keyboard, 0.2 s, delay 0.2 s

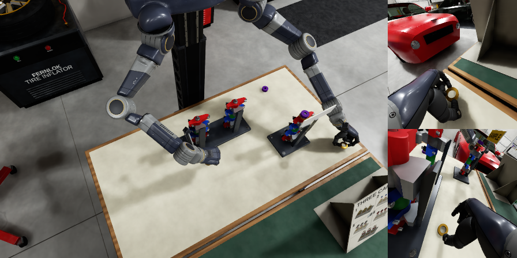R 49 1024 436, -4 99 17, 98 0 21, 33, tips 15 14 124, 15 80 126, 6 44 74, -10 41 66, -21 39 60. L 703 1073 505, -3 89 -45, -100 0 5, 18, tips 17 -23 106, 17 -69 108, 6 -43 67, -10 -40 60, -21 -40 54. Base. Camera 1094, -2 87 50, 100 2 0

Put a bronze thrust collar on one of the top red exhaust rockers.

L> a19 r13 w18 e4 x3
